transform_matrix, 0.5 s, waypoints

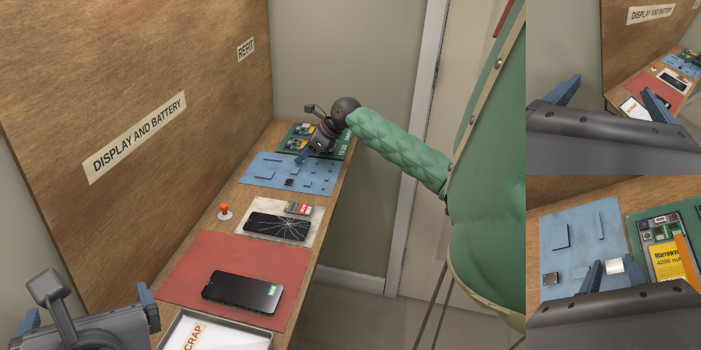R 574 -595 16, 64 6 -77, 9 -100 0, 41. L 534 234 283, 71 -59 -38, -67 -73 -13, 110. Base. Camera 192 428 665, 38 -75 -55, -91 -42 -6
right matrix: 0.765 0.087 0.638 0.574 0.067 -0.996 0.056 -0.595 0.641 0.000 -0.768 0.016; gripper: 0.041
left matrix: 0.201 -0.670 0.715 0.534 -0.348 -0.731 -0.587 0.234 0.916 -0.131 -0.380 0.283; gripper: 0.110
base: 0.000 0.000 0.000

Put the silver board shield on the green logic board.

right gripper: 0.027
left matrix: 0.201 -0.670 0.715 0.534 -0.351 -0.730 -0.586 0.235 0.914 -0.133 -0.382 0.282
base: 0.000 0.000 0.001
